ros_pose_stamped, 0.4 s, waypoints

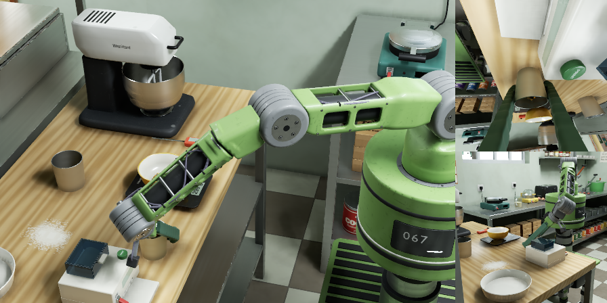R 279 -667 36, -65 -15 -74, 22 -98 0, 74. Camera 1531 -80 1276, -78 -24 -58, -28 96 -2
pose: {position: {x: 0.2790, y: -0.6669, z: 0.0355}, orientation: {x: 0.927, y: 0.103, z: -0.357, w: 0.041}}
gripper: {position: 0.0741}

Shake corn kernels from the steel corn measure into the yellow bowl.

pose: {position: {x: 0.2797, y: -0.6662, z: 0.0356}, orientation: {x: 0.928, y: 0.103, z: -0.356, w: 0.042}}
gripper: {position: 0.0983}
